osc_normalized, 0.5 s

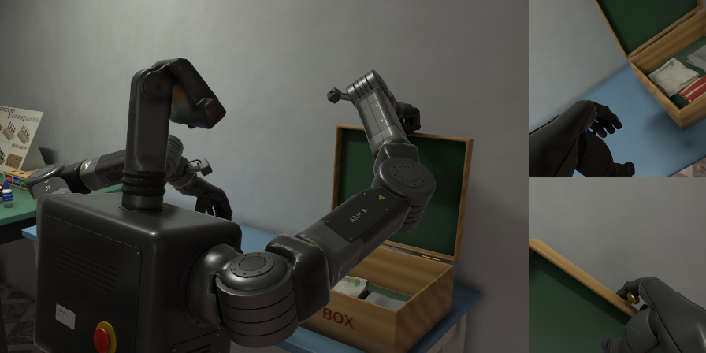R 755 -61 364, 41 1 -91, 91 0 41, 49, tips 15 15 125, 24 80 126, 6 79 126, -10 41 66, -21 39 59. L 423 226 176, 0 -10 -99, -100 0 0, 52, tips 15 -13 124, 21 -80 126, 4 -81 126, -13 -81 122, -27 -82 109. Base. Camera -436 -654 615, 74 62 -25, 64 -77 -1

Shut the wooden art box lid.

[-0.145, 0.000, 0.022, 0.000, 0.000, 0.000, 0.38, 0.006, 0.101, -0.018, -0.002, -0.032, -0.007, 0.000, -0.050, -0.013, 0.000, -0.001, -0.020, 0.001, -0.001, -0.014, 0.000, 0.000, 0.000, 0.000, 0.000, 0.000, -0.09, 0.000, 0.000, 0.000, 0.000, 0.000, 0.000, 0.000, 0.000, 0.000, 0.000, 0.000, 0.000, 0.000, 0.000, 0.000, 0.000, 0.000, 0.000]
